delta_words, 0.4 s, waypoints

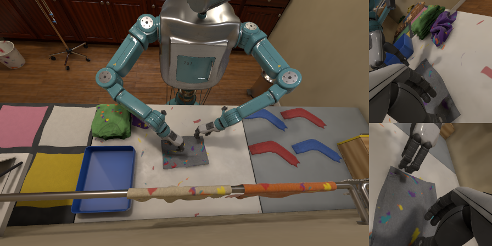R 19 835 283, -4 100 -7, 90 0 -43, 33, tips 15 23 124, 21 71 125, 4 71 125. L 176 848 356, 0 100 -5, 99 1 16, 33, tips 15 -23 124, 21 -71 125, 4 -71 125. Base. Camera 905, 8 89 45, 100 -9 0

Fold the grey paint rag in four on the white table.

R right 133 down 3 near 40 tipnear 9 ccw 21 tipleft 2 close 1t500500500i500500500m500500500 L right 2 down 2 near 10 tipnear 1 cw 1 open 1t500499500i500501500m500500500 B500500500
